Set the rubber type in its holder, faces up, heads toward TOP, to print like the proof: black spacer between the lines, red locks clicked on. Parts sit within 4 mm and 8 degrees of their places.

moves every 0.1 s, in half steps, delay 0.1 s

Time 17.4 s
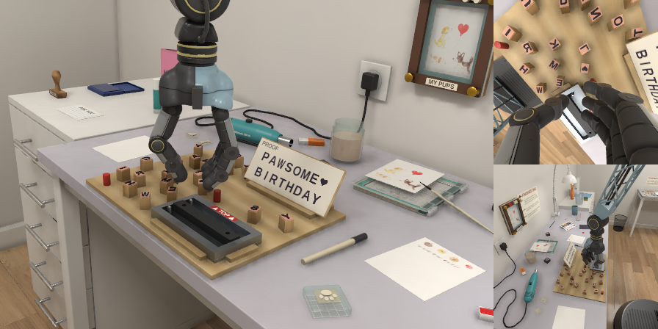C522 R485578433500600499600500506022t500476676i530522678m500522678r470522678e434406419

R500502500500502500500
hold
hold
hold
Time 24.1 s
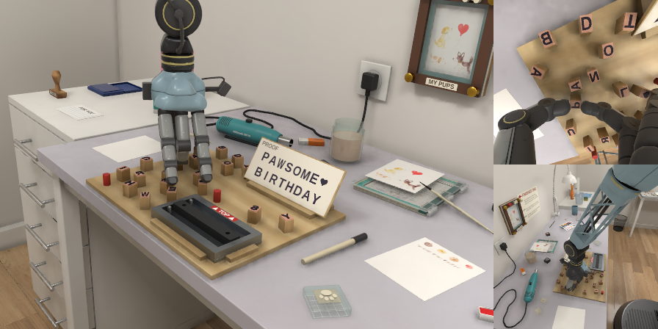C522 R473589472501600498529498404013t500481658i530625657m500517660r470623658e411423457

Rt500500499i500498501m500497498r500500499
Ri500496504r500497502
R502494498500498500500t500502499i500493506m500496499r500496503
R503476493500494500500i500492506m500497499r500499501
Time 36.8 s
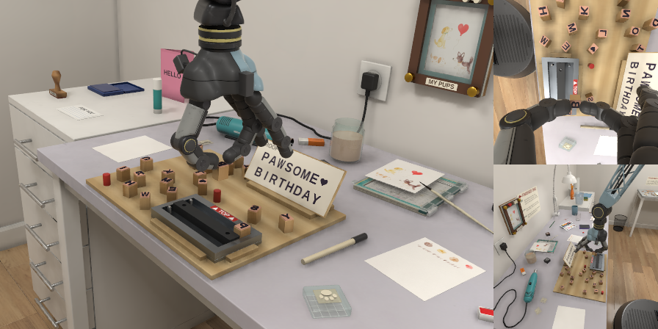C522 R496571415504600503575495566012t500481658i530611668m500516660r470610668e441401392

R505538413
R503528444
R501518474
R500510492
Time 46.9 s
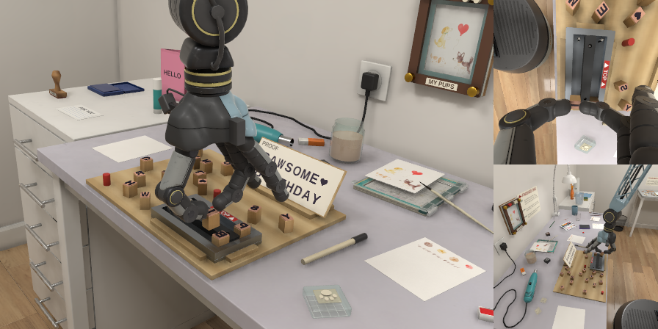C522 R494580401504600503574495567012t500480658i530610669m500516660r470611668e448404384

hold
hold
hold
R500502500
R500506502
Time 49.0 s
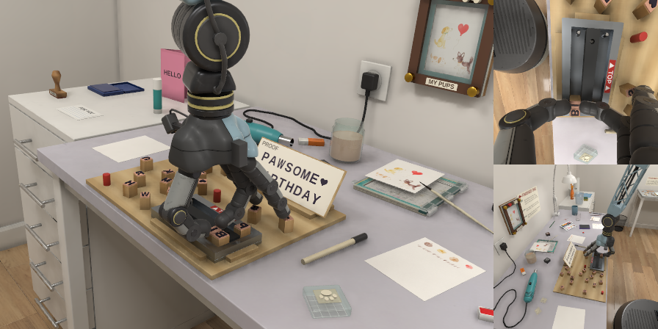C522 R495587401504600503574495567012t500480658i530610669m500516661r470611668e454409386

hold
hold
Rt500502499i500504497m500498499
Rt500501500i500501500m500499500
Rt500499500m500501500
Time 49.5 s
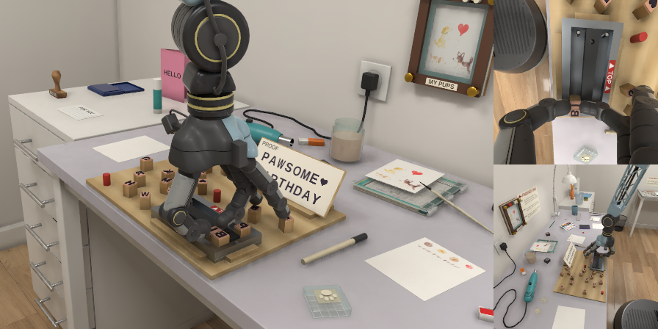C522 R495587401505600503574495567012t500480658i530610669m500516661r470611668e454409386

hold
Rt500498500i500499501m500502500
Rt500498500i500497502m500502500
Rt500498500i500498502m500502500
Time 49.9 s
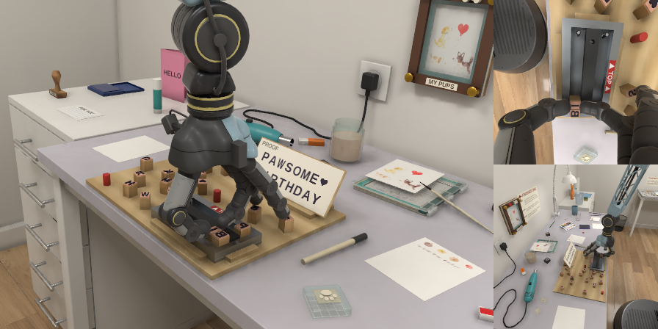C522 R495587401504600503574495567016t500479658i530610669m500518661r470611668e454409386

Ri500499501
Ri500498501m500501500
Ri500499500
R498494502500496500500i500498501
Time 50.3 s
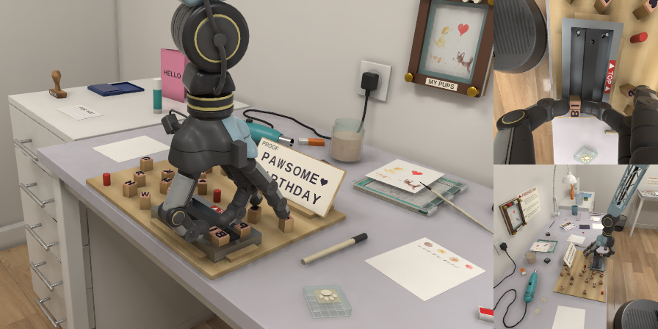C522 R495587401505600503574494567018t500478658i530609669m500519661r470611668e454409385

R492478509500490502500i500500501
R479470526500478502500i500501500m500501500r500502498
R459476553498456502500i500510493r500508494
R442488578498436502500i500508494r500511492
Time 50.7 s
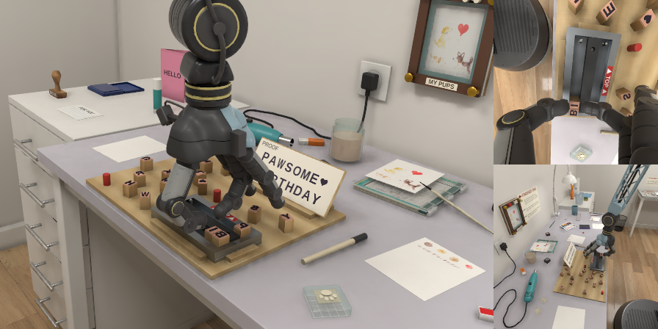C522 R492583405503600504565495576019t500478658i530610669m500519661r470612667e449405386

R431494595498424502500t500501500i500508494m500500499r500510492
R424498599498418502500i500507494r500506495
R423500601496416501500i500507494
R423502601496416501500r500505496
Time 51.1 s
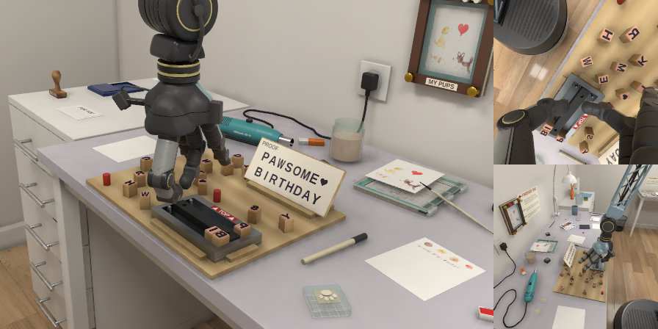C522 R475582429500600502504498600018t500478658i530620661m500519660r470621660e444404398

R424504599498416502500i500505496
R430508588498426500500i500502498r500502498
R446510571500442500500
R464510548500462500500i500502498
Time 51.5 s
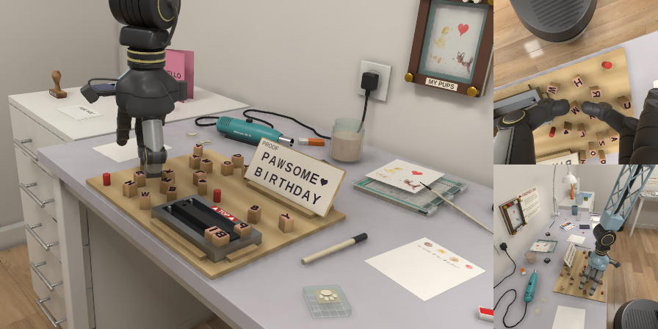C522 R461583446500600500455501589018t500478658i530623659m500520660r470625657e441406410

R486506520500482500500
R497504506
hold
hold
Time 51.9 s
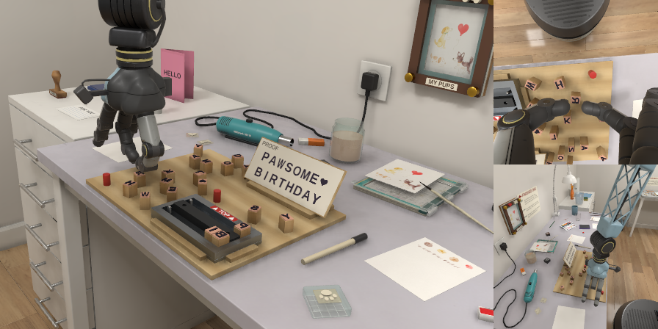C522 R458584451500600499444501583018t500478658i530622659m500520660r470625657e441407412

hold
hold
hold
R500502500
R500504500
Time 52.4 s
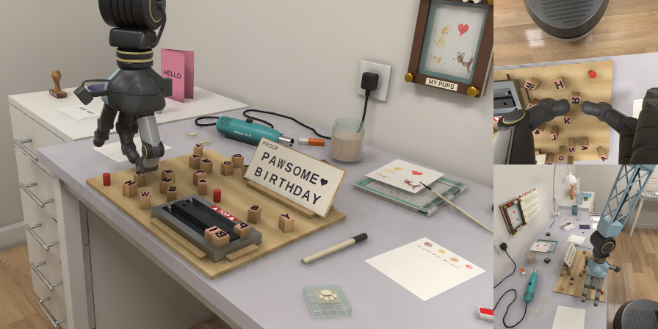C522 R458585451500600499444501583018t500478658i530622659m500520660r470625657e441407412

R500508502
R502510502
R502510502
R500510500
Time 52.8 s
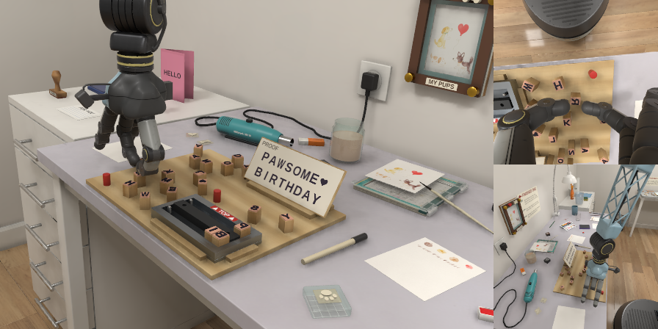C522 R458587451500600500444501583018t500478658i530622659m500520660r470625657e442409414

R498510500
R498510500
R500508500
hold
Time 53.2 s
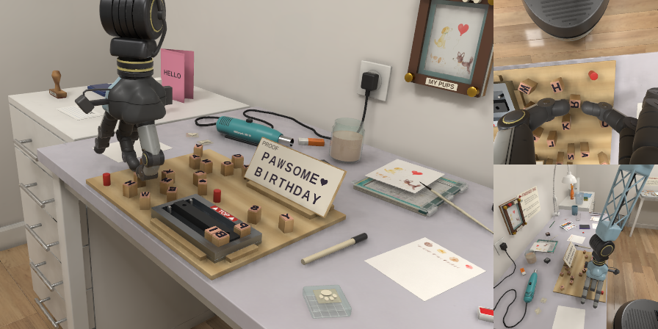C522 R458589451500600499444501583018t500478658i530622659m500520660r470625657e442410416

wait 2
Rt500503500i500502498m500497500
Rt500505500m500495500
hold
Rt500504500i500503497m500495500
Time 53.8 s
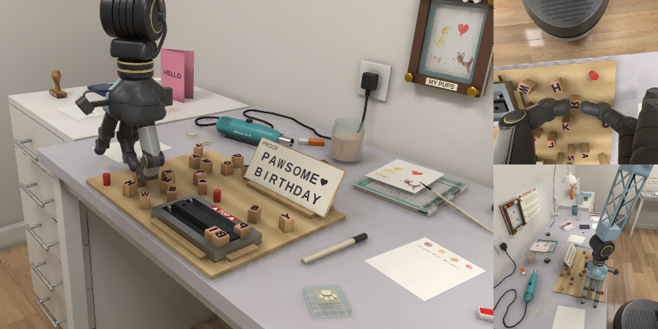C522 R458589451500600499444501583013t500481658i530622660m500517660r470625657e442410416

Rt500500499i500502498m500497499r500499501
Rt500501498i500499500m500497498r500494505
R503492496500502500500i500498501r500493506
R505474493500506500500i500499501r500493506
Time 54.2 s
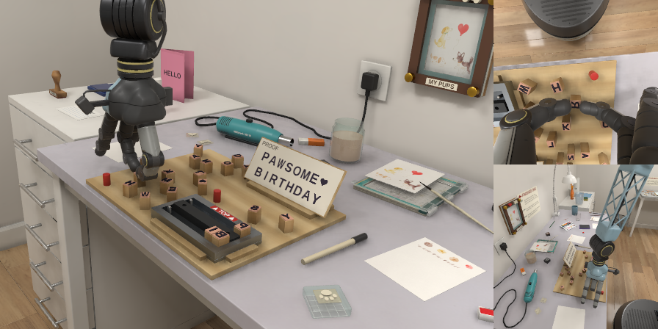C522 R459587451500600499445501584013t500481658i530616665m500516660r470619662e442410415

R514458478502520500500i500501499r500493505
R531450453502540502500
R550458430502560502500
R564478413500576500500i500497502r500497502
